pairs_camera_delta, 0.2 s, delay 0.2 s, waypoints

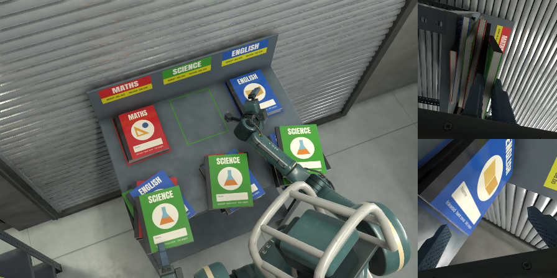R 195 -130 1573, 35 -48 81, -26 -88 -40, 110. L -152 350 1337, -28 -86 42, 2 -44 -90, 12. Base. Camera 2302, 2 -45 -90

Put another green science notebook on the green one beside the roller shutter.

R: position x=-2 y=-3 z=+1 rotation rx=+0.0 ry=-0.1 rz=+0.0 grip=+1 | L: position x=+0 y=-8 z=-12 rotation rx=-0.2 ry=+0.4 rz=+0.1 grip=-12 | base forward=+0 left=+0 turn_left=+0.0
